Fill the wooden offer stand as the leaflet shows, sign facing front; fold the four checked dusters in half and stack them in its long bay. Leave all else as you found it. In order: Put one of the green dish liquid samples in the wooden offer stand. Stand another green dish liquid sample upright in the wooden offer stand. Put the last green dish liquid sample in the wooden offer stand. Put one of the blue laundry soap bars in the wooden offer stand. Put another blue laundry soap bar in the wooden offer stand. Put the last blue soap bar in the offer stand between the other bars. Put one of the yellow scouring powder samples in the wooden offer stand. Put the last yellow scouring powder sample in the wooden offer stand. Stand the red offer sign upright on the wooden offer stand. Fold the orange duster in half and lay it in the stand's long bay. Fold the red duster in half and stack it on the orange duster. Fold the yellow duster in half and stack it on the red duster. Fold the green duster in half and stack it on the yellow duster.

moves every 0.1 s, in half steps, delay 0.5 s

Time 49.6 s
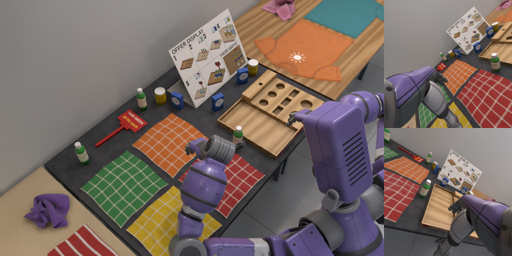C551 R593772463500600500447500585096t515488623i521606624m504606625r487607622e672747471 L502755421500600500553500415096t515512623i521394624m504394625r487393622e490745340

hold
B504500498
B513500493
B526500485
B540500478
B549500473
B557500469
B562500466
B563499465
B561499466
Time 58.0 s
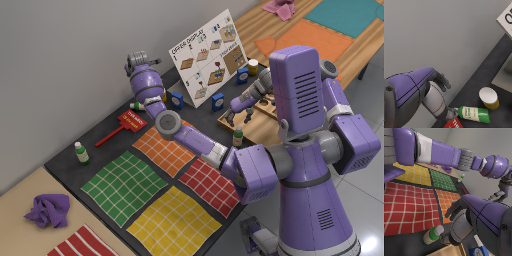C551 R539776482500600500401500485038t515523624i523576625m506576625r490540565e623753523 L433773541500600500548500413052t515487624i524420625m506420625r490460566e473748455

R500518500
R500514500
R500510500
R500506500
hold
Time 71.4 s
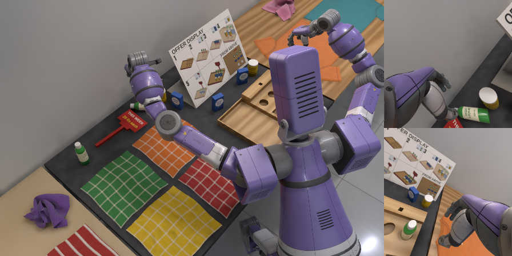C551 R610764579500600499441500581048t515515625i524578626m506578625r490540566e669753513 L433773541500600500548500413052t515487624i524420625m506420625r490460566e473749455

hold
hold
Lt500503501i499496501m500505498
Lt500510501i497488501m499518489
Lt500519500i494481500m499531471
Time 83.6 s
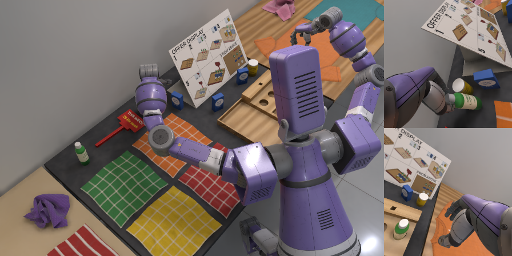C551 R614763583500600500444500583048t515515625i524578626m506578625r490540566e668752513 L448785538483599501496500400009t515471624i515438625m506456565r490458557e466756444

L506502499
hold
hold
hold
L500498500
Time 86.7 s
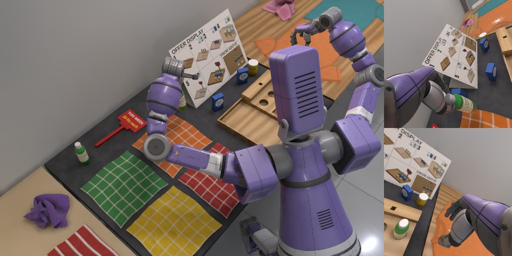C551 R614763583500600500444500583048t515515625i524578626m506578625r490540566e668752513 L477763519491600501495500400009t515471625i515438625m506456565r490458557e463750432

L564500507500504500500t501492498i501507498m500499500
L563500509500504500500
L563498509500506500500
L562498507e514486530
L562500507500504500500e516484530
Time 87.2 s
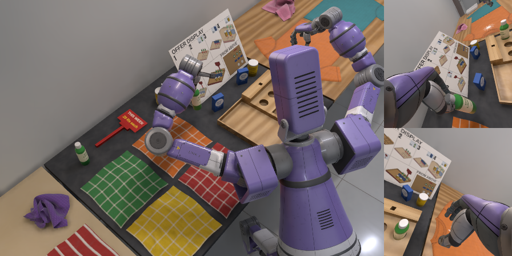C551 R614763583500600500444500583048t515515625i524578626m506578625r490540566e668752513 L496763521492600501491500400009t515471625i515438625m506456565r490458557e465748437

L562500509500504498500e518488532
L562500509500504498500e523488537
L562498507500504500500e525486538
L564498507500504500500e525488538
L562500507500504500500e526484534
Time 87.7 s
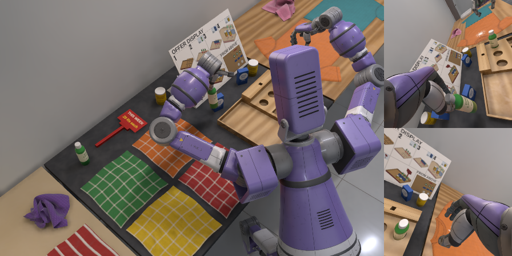C551 R614763583500600500444500583048t515515625i524578626m506578625r490540566e668752513 L512763523491600501488500401009t515471625i515438626m506455565r490458557e468745445

L562500509500504500500
L559500512500504500500
L556500516500504500500
L555500520500504498500
L556500524502504498500
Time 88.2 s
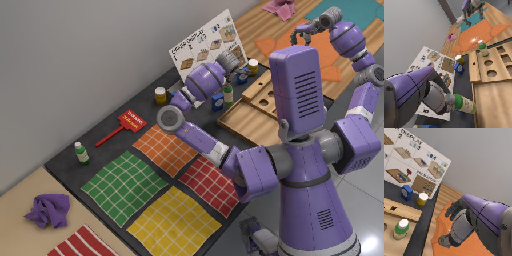C551 R614763583500600500444500583048t515515625i524578626m506578625r490540566e668752513 L529763525491600501484500401009t515471625i515438626m506455565r490458557e474741455

L554502525502504500500
L552502527500504500500
L550500527
L551500529500504500500e543488529
L551500529
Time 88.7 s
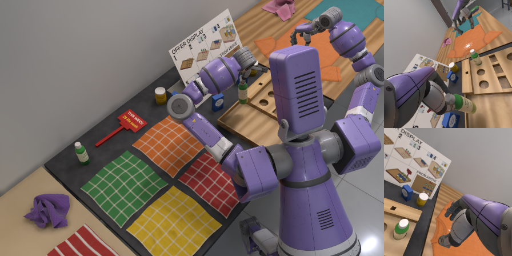C551 R614763583500600500444500583048t515515625i524578626m506578625r490540566e668752513 L546763529492600502480500402009t515471625i515438626m506455565r490458557e483738465

L552500527502504500500
L550502527
L552502527500504498500
L550502527
L548502526
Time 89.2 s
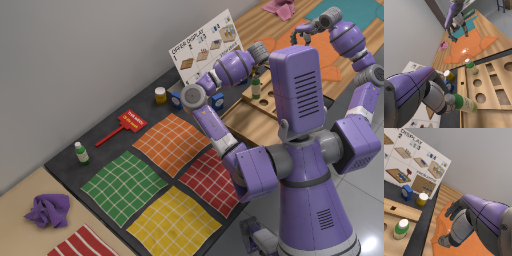C551 R614763583500600500444500583048t515515625i524578626m506578625r490540566e668752513 L561764537491600502476500403009t515471625i515438626m506455565r490458557e495736475

L542506525502502500500
L538508524502504500500e538498514
L528510522e531498510
L523512517
L518518514
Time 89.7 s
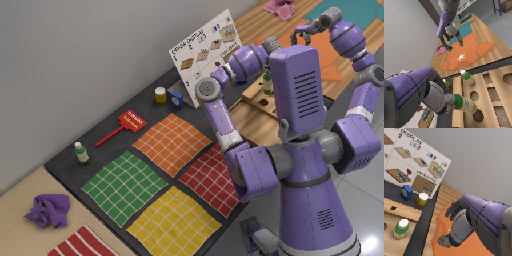C551 R614763583500600500444500583048t515515625i524578626m506578625r490540566e668752513 L575764544492600502474500403009t515471625i515438626m506455565r490458557e508736483

L512518513
L509518508
L505518505
L502516502
L500512500
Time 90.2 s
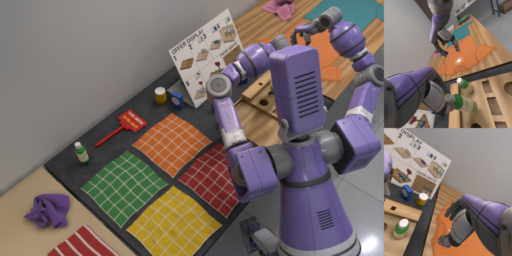C551 R614763583500600500444500583048t515515625i524578626m506578625r490540566e668752513 L583767550492600503472500404009t515471625i515438626m506455565r490458557e517736486

L500506500
L500504500
hold
hold
hold
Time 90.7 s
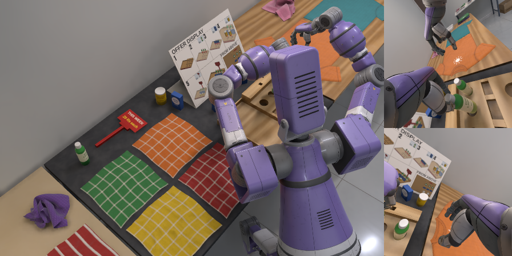C551 R614763583500600500444500583048t515515625i524578626m506578625r490540566e668752513 L585772552492600503472500404009t515471625i515438626m506455565r490458557e519739488

L500500500500500502500
L500502500501500504500
L502506498503500507500
L502508498504500509500
L502508498504500509500
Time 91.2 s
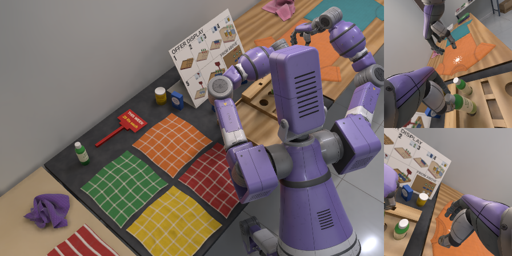C551 R614763583500600500444500583048t515515625i524578626m506578625r490540566e668752513 L585773552492600503472501404009t515471625i515438626m506455565r490458557e519740488

L502508498504500509500
L502506500504500509500
L502504500
hold
hold
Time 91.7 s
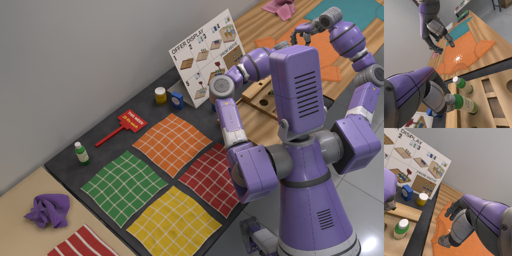C551 R614763583500600500444500583048t515515625i524578626m506578625r490540566e668752513 L585775552486599505472501404009t515471625i515438626m506455565r490458557e520739488

hold
hold
L498500502
L496500501
L496502501
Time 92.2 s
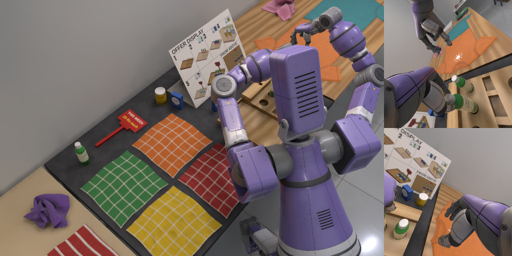C551 R614763583500600500444500583048t515515625i524578626m506578625r490540566e668752513 L585776552481598507472502404009t515471625i515438626m506455565r490458557e522739488

L496504501
L498504502
L498506502
L500508500
L500508500
L500510500
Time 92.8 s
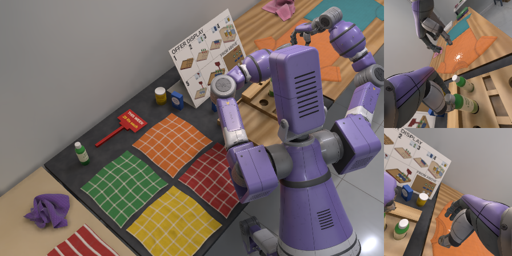C551 R614763583500600500444500583048t515515625i524578626m506578625r490540566e668752513 L584776552481598507472502404009t515471625i515438626m506455565r490458557e521739488

L500510500
L500510500
L502510498
L502510498
L502508498
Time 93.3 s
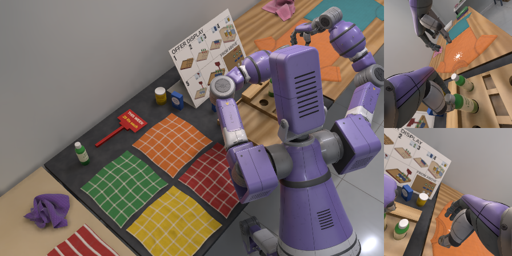C551 R614763583500600500444500583048t515515625i524578626m506578625r490540566e668752513 L584778553481598507472502404009t515471625i515438626m506455565r490458557e521740489

L502508498
L502508500e504496501
L502508500
L500506498
L500504498
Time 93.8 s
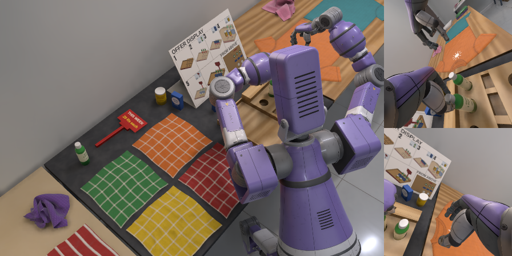C551 R614763583500600500444500583048t515515625i524578626m506578625r490540566e668752513 L584781553481598507472502404009t515471625i515438626m506455565r490458557e520742489

hold
hold
L500504500t501496499i501504499
Lt500501500i500501500
Li500499500
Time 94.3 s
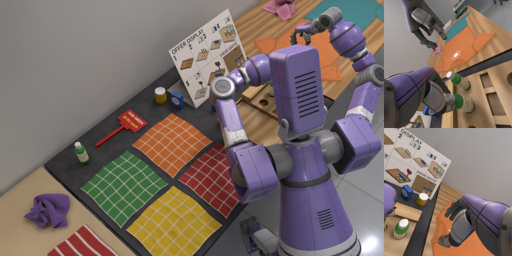C551 R614763583500600500444500583048t515515625i524578626m506578625r490540566e668752513 L585783552481598507472502404009t515471624i515438626m506455565r490458557e520742489

Lt500502500i500498500
Lt500502500i500498500
Lt500503500i499497500
Lt500507500i499491500m500500502r500501503
Lt500509500i499489500m500499504r500501505
Li500491500m500501506r500502506
Lm500500504r500501505
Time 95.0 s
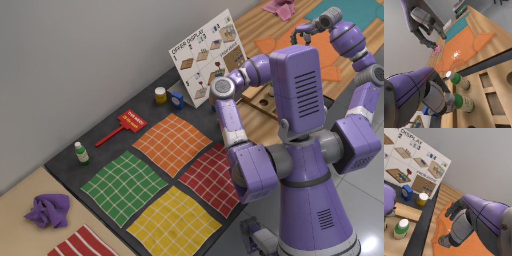C551 R614763583500600500444500583048t515515625i524578626m506578625r490540566e668752513 L585784552481598507472502404012t515473625i516436626m506455565r490458557e520742489

Lm500501505r500501504
Lm500501504
hold
hold
hold
